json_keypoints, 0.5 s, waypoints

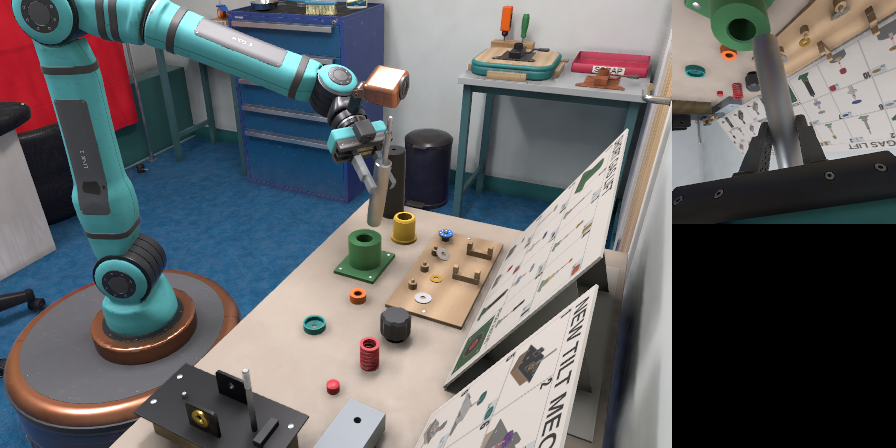R 682 -86 184, 50 -67 -55, 80 60 0, 29. Camera 781 -970 606, -18 85 -50, 98 19 -3
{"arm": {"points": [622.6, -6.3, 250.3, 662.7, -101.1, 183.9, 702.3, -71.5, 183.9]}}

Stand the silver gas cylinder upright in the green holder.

{"arm": {"points": [573.7, -8.2, 223.2, 647.3, -93.3, 180.4, 661.5, -78.6, 180.4]}}
